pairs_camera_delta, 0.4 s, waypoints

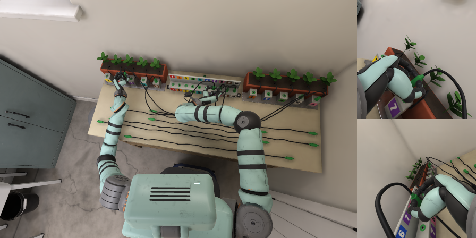R 174 -157 858, 33 -85 42, 94 27 -18, 2, tips 14 28 90, 15 49 91, 5 37 53. L -283 -249 961, 54 -80 26, 83 47 -28, 2, tips 15 -28 90, 15 -48 92, 6 -38 52. Base. Camera 940, -10 -27 -96

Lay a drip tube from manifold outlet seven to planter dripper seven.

R: position x=+2 y=-16 z=+8 rotation rx=-0.2 ry=-0.7 rz=-1.2 grip=-2 thumb thumb_x=+2 thumb_y=+12 thumb_z=-6 index index_x=+3 index_y=-13 index_z=-8 middle middle_x=+0 middle_y=+0 middle_z=+0 | L: position x=+0 y=+0 z=+0 grip=-2 thumb thumb_x=+2 thumb_y=-12 thumb_z=-5 index index_x=+3 index_y=+13 index_z=-9 middle middle_x=+0 middle_y=+0 middle_z=+0
